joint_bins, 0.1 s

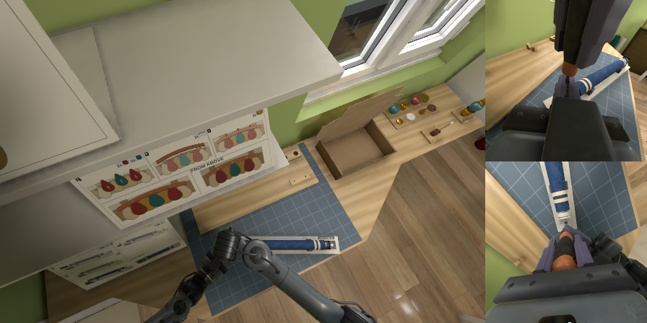R joints -7 6 -52 103 -22 -94 -15, 212 40 170, 0 0 -100, -100 1 0, 33. L joints -25 24 -49 77 13 34 5, 210 42 101, 72 -66 -21, -67 -74 0, 6. Torso joints 722. Base. Head 0 69. Camera 216 0 989, 36 0 -93, 0 -100 0

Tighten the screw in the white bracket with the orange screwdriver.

129 130 123 129 147 129 157 68 128 128 128 127 128 129 128 19 128 128 128 128 128 128
